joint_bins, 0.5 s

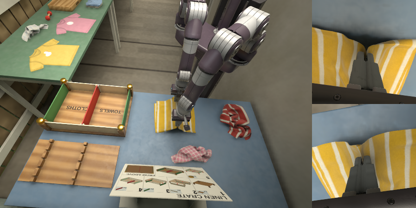R joints -43 35 65 61 0 20 -2, 326 62 878, 0 -1 -100, -72 69 0, 2. L joints 0 49 38 78 1 15 -135, 448 190 879, 0 0 -100, 72 -70 0, 4. Torso joints 853. Base. Camera 831 353 1644, -41 -38 -83, -74 67 6

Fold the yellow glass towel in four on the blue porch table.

128 97 127 148 128 140 128 2 128 101 126 146 128 139 128 0 128 128 128 128
